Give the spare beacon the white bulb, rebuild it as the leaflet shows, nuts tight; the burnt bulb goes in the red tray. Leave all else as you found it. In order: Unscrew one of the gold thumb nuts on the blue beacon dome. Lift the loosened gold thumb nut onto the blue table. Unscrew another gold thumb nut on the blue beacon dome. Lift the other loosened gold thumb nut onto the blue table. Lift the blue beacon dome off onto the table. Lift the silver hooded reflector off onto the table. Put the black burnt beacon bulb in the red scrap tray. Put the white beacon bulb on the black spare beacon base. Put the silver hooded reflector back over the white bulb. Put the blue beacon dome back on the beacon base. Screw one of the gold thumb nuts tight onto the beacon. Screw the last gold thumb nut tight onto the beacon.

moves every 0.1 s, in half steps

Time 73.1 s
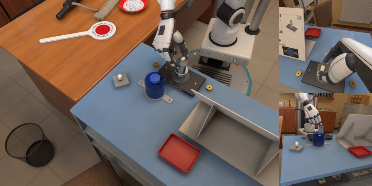C555 R534693429550583476437516424020t521536676i521593678m510562594r486558584l470558576e608618522

R470440507m500500496r499501497l500501497
R444450515
R420470520m500501497r499502498l500501498
R408486523
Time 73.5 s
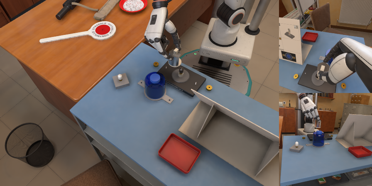C555 R523682432550583477437516424021t522536676i521593678m510562590r486559581l469559573e601618519

R404498524m499502499r500502498
R404508524
R408526523
R418546521
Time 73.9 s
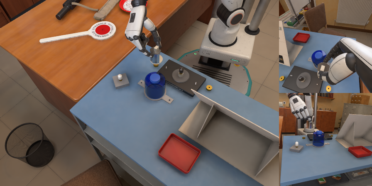C555 R502684437551583477438517424021t522536676i521593678m509564589r486560579l469559572e584623515

R437568516
R456582511
R475588509
R489582506
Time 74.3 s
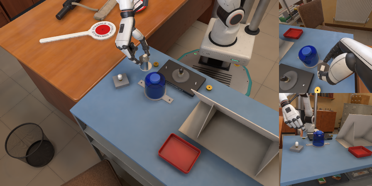C555 R491701440551583477438517423021t522536676i521593678m509564589r486560579l469559572e572628513

R499560501
R503538500
R503518500
R503508500
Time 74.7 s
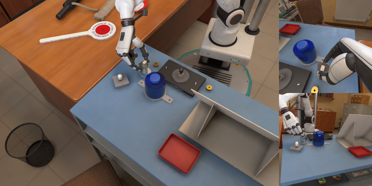C555 R490711440551583477438517424021t522536676i521593678m509564589r486560579l469559572e570629512

R503502500
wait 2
Rt500505499i501495499
Rt500501500i500499500
R501496501t500499500i500501500
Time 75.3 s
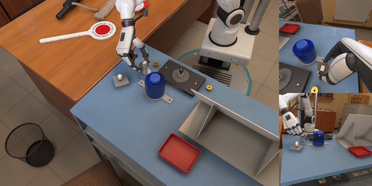C555 R490711440550583477437517424022t522535676i522593678m509564589r486560579l469559572e571629512

Rt500498500i500502500
Rt500498500i500502500
Rt500497500i500503500
Rt500492500i500510500m500497504r500500504l501498504
Ri500510500m500499505r500498505l500498504
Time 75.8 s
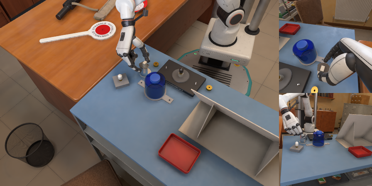C555 R490711440550583477437517424029t521530677i521598678m509563590r486560580l469559573e571629512

R503498500t500496500m500497511r500497510l501497508
Rm500499510l500499505
R503496500t500501500m500500509r500500505l500500505
R504496501m500501505r500500503l500500502
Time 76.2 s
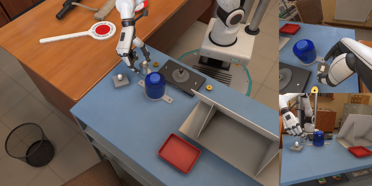C555 R490711440550583477437517424036t521526677i521606679m509561601r486557590l469556580e571629512

Rr500500503l501500502
Rm500500502l501500502
Rr500500502l501500502
Rl500499502
R500480500t500505500i500493499
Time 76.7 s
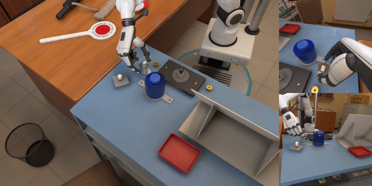C555 R490711440550583477437517424036t521527677i522606679m509561605r486557593l470556584e571629512

R500450500
R514434500t500505500i500494500
R538442495497498503500t500499500i499500500l501500500
R565458488493494504500t500504499i500497499m500501499r500500499l501500499
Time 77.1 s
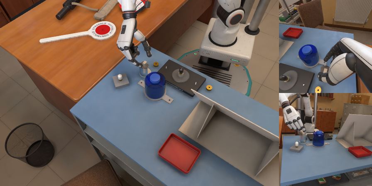C555 R492701439550583476437516424028t521532677i522600678m509561605r486557594l469555584e576626514

R586474483490490504500t500501500i500499500m500501500r500499500l501500500
R597486483487488504500i500498500
R602492484487488504500t500504500i500495500m500500498r500500498l500500498
R603498483489488503500t501509498i501490498m500500495r500500496l501500496
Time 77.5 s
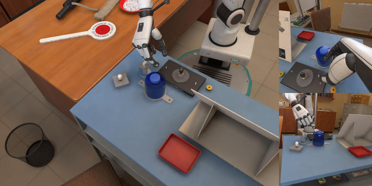C555 R514696435548584473443506418025t521534676i522598678m509562604r486557593l470555584e593620517

R602502484486488503500t500501500i500499500m500500501r500500501l500500501
R590508485489488503500i499504501
R573514488494492500500m500500503l500500502
R548514491m500500501l500500501
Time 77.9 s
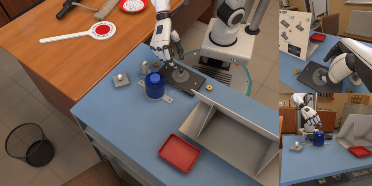C555 R533698431547583470450498414024t522535676i522598678m509562605r486557594l470555584e605618522

R521506498499500499500
hold
hold
hold
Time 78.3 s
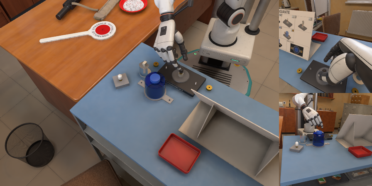C555 R536698431548583470449498414024t521535676i521599678m509562605r486557594l470555585e607618522

hold
R500500500
hold
hold
R500498500
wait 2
R500516500
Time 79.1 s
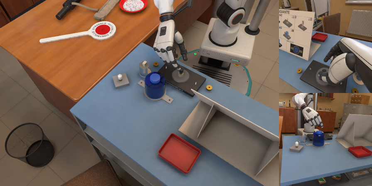C555 R536698431548582470450498414024t521535676i521599678m509562605r486557594l470555585e607618522

R499534499t500503500i500496500
R499540499t500505500i500494500
R499538499499500501500i500493499
R500532500t500504500i500493499
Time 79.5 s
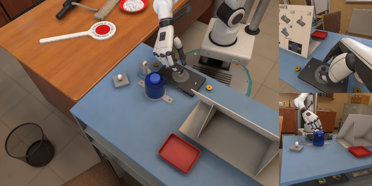C555 R535706430548582470450497414018t522539676i522593678m509562605r486557594l470555585e604618521

R501524501t500503500i500494500
R501512501t500503500
Rt499504500i500496500
Rt500504500i501494500
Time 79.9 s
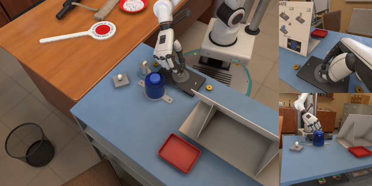C555 R535710430548582469450497414011t522542676i522588678m509562605r486557594l470555585e602618520

Rt500504500
R500498500t500504500i501495500
Rt500501500i500498500
Rt500504499i500495498m500500499r500501498l500500498
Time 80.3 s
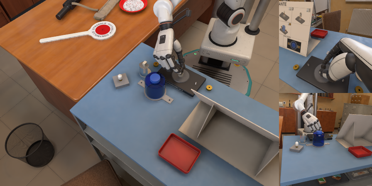C555 R535710430548582469450497414007t521545677i523584679m509562605r486557594l470555585e602618520

Rt501508498i501491497m500499495r500500496l501500496
R501498501t501510497i501490496r500500496l501501496
R501488501t501511497i502490497m500500495r500500496l501501496
R500478500m500500495r500500496l501501496
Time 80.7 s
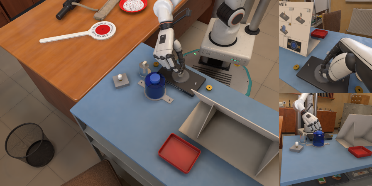C555 R535709430548582469450497414005t521545676i523582678m509561600r486557590l470556580e603618520

R500470500r500500496
R500466494500498500500m500500496r499501496l501501497
R492468465497488509500m500500496r499501496l500501497
R486472434495478517500
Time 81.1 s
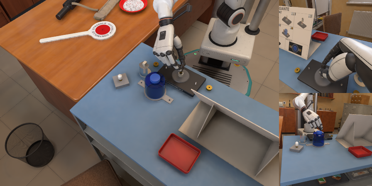C555 R535703429547583470451496413005t521546676i523582678m509562596r486557585l470557577e603618520

R485474418493474521500m500500496r500501496l500501497
R483476417492476523500
R482478418490476524500m500501497l500501498
R483480420490476524500m500502498r499502498l500501499
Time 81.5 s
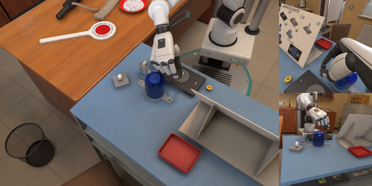C555 R530698409537590475473485405005t521546676i523582678m509562591r486558581l469558573e594621512

R482484418490476524500
R480488417490476524500
R478492414490476521500m500501499r500502499
R475496408490476521500
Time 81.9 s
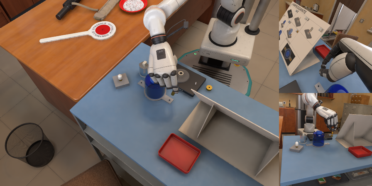C555 R525695391526594477496478403006t521546676i523582678m510564589r485560580l469559573e584626501

R473508407490476524500
R478516411489476523500
R487520415489478523500
R496520424489478523500
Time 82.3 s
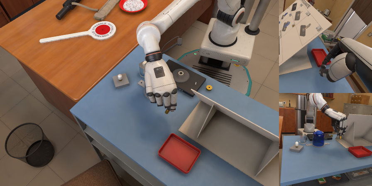C555 R519698371514596477518474405006t521546676i523582678m510564589r486561579l469559572e573636487

R502514441489476523500
R505512457489476523500
R508510466490476524500
R511510469492476523500
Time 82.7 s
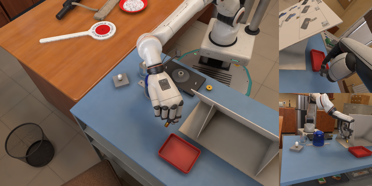C555 R519701360502596472541474412006t521546676i523582678m510564589r486561579l469559572e570643480

R511510469492476523500
R511510469492476523500
R512510467492476523500
R514512469492474523500
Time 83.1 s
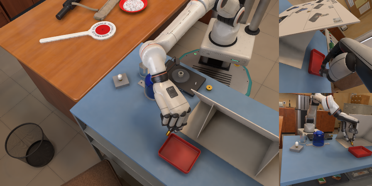C555 R521704352490594467561479423006t521546676i523582678m510564589r486561579l469559572e570647474

R514510469492474520500
R514510469493476521500
R514512472492476523500t502511497i501491497
R517510471492474523500
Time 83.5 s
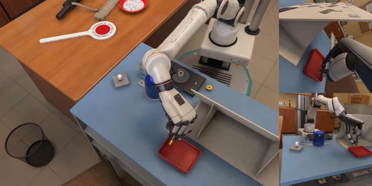C555 R524706344482589459577487438006t521546676i523582678m510564589r486561579l469559572e569652469

R515510470493476521500
R514510472495478520500
R510508484496486513500
R503500497
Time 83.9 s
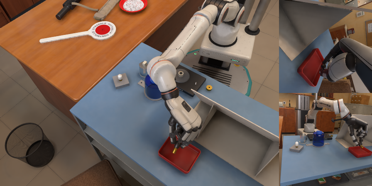C555 R526709338476585452587497451006t522546676i523582678m510564589r486561579l469559572e570657465

hold
hold
R500500503500500500500
hold
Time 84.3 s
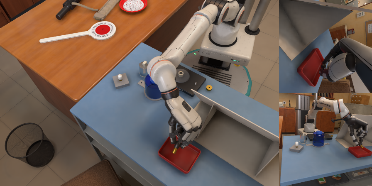C555 R526708338476584452587497451006t522546676i523582678m510564589r486561579l469559572e570657465

R501508501
R504524501
R506538500
R507542498
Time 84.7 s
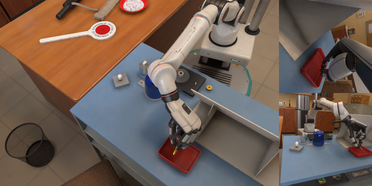C555 R526714338476585452587497451006t522546676i523582678m510564589r486561579l469559572e570657465

R507540498500498500500
R504532499
R503524500
R501516501
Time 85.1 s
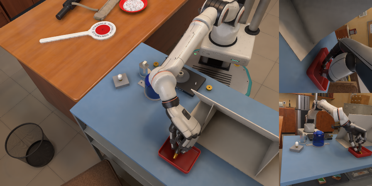C555 R527722337476585452588497452006t522546676i523582678m510564589r486561579l469559572e570658464

R501508501
R501504501
hold
hold
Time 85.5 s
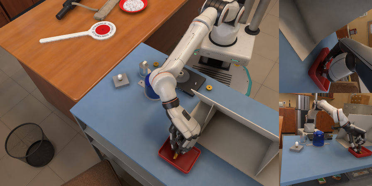C555 R527723337476584452588497452006t521546676i523583678m510564589r486561579l469559572e570658464

R501498501t502507498i501493498
Rt500502499i500498499
R501496501t500499500i500501500
R500490503t500499500i500501500
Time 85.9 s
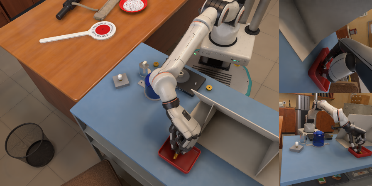C555 R527723337476585452588497452007t521545676i523583678m510564589r486561579l469559572e570658464

R500462503t500498500i500502500
R497434506500502500500t500498500i500502500
R479432530501506499500t500494500i499508500m500499502r500499502l500499502
R458450557503510497500t500490500i499513500m499501505l500500504
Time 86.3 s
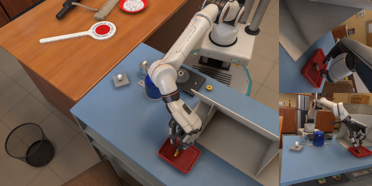C555 R526712340476585453587497450012t521542676i523587678m510564589r486561580l469559573e570655466

R445460574501512496500i499512500m499499507r500497508l500498504
R442464580503512494500t500496500m499498511r500498505l501497508
R439470583504510496500m500498509r500496506
R440476581506510497500m500501505r500497505l500501504
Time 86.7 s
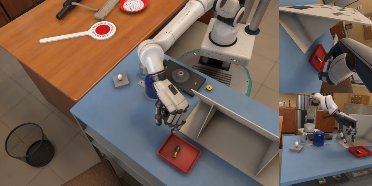C555 R513705356474586456582495443025t521534676i522599678m509562601r486557587l469556581e569646477

R440478584504512496500m500500503r500498504l501500503
R440482584506514494500m500500503r500500503
R438486584507518493500r500501502
R438488582507522493500m500500502r500501502l501499501
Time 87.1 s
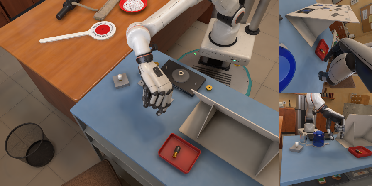C555 R500701375474588461575493434025t521535676i522599678m509562604r486556592l470556584e567641486

R438490584507524493500r500501502
R440492584507522493500m500500501
R439494583507518493500r500501501
R439494583508518494500
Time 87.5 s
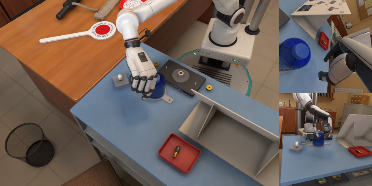C555 R488699392473591468564492424025t521535676i522599678m509562605r486556594l470555584e564639493

R438496584507518496500
R439496583506518494500
R439500583506520494500
R439502580507524493500
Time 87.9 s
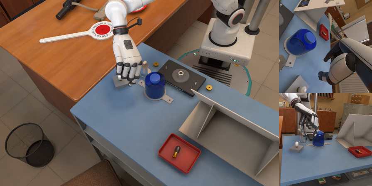C555 R472699413474594476551492414025t521535676i522599678m509562605r486557594l470555584e560640499

R442502577508528491500
R444504572508530491500
R453510563508528491500
R464518549507524493500
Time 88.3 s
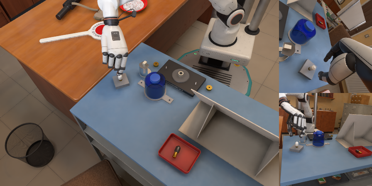C555 R460701429478597487531494405025t521535676i522599678m509562605r486557594l470555584e556642504

R494524506507520496500
R524522467506518497500
R528512466
R513500487501502501500
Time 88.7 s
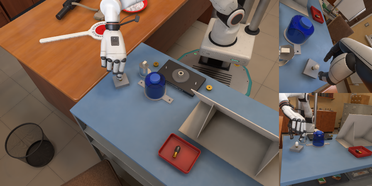C555 R461706427481598493518496402025t521535676i522599678m509562605r486557594l470555584e558640503

hold
hold
hold
R503498500
hold
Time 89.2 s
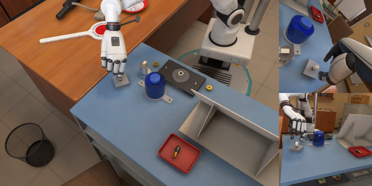C555 R461706427480598493518497402025t521535676i522599678m509562605r486557594l470555584e558640503

R506498500
hold
R503496500
hold
